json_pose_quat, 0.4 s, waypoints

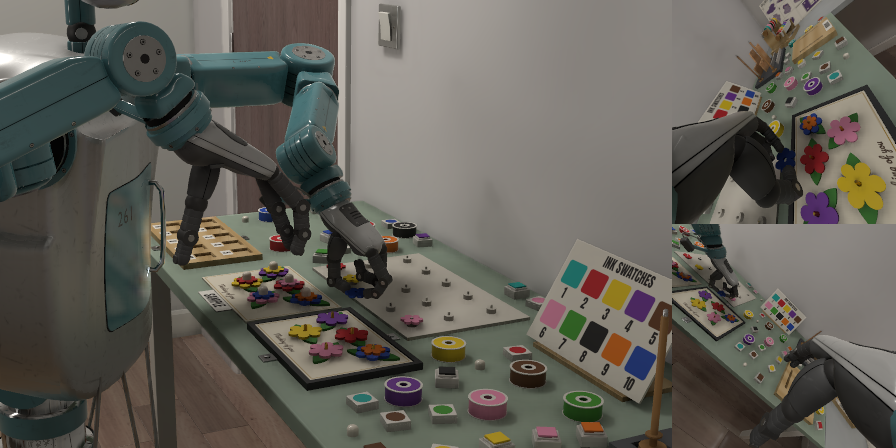R 361 -324 263, 0 0 -100, 86 50 0, 96, tips 15 -12 123, 21 106 124, 4 106 125. L 450 91 64, 0 1 -100, -87 50 0, 13, tips 17 -26 107, 17 -65 107, 6 -44 70. Base. Camera 562 -1302 564, -10 96 -27, 99 10 0
{"right": {"position": [0.361, -0.324, 0.263], "rotation": [0.000, 0.498, 0.867, 0.001], "gripper": 0.096, "thumb": [0.015, -0.012, 0.123], "index": [0.021, 0.106, 0.124], "middle": [0.004, 0.106, 0.125]}, "left": {"position": [0.450, 0.091, 0.064], "rotation": [0.002, -0.500, 0.866, 0.003], "gripper": 0.013, "thumb": [0.017, -0.026, 0.107], "index": [0.017, -0.065, 0.107], "middle": [0.006, -0.044, 0.070]}, "base": [0.000, 0.000, 0.000]}

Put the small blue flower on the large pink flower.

{"right": {"position": [0.362, -0.324, 0.264], "rotation": [0.001, 0.498, 0.867, 0.001]}, "left": {"position": [0.418, 0.015, 0.036], "rotation": [0.000, -0.499, 0.867, -0.001], "gripper": 0.012, "thumb": [0.017, -0.027, 0.107], "index": [0.017, -0.064, 0.107], "middle": [0.006, -0.043, 0.071]}}
